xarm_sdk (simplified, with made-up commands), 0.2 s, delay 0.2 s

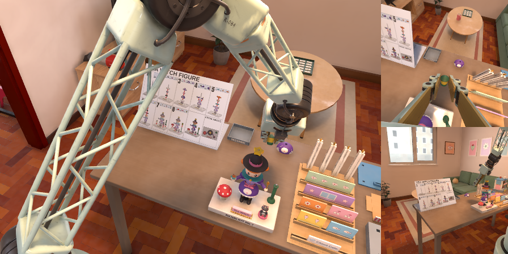R 726 -412 218, 49 8 -87, 18 -98 0, 27. Camera -125 -415 956, 70 27 -66, 38 -92 3
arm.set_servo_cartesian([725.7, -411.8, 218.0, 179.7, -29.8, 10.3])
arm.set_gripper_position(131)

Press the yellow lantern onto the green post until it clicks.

arm.set_servo_cartesian([706.4, -438.4, 216.0, 180.0, -39.3, 32.4])
arm.set_gripper_position(106)
